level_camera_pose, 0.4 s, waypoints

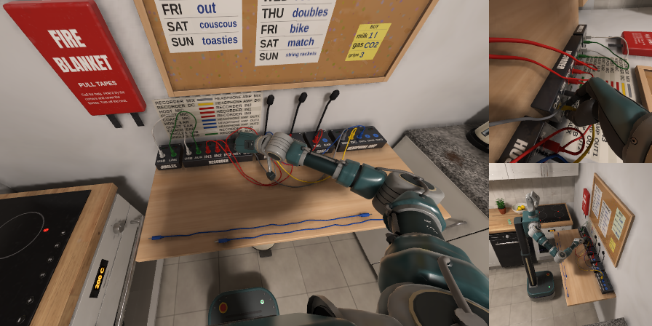R 2 537 521, 0 63 77, -100 0 0, 0, tips 12 37 124, 16 57 126, 7 45 63, -10 43 56, -22 42 51. Base. Head -7 52. Camera 1527, 0 78 62, 100 0 0
R500634380500563577400500500000t500500500i500500500m500500500r500500500l500500500 B500500500 E500500

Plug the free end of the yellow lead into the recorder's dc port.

Rt504506497i502492496m500498505r500498504l501499505
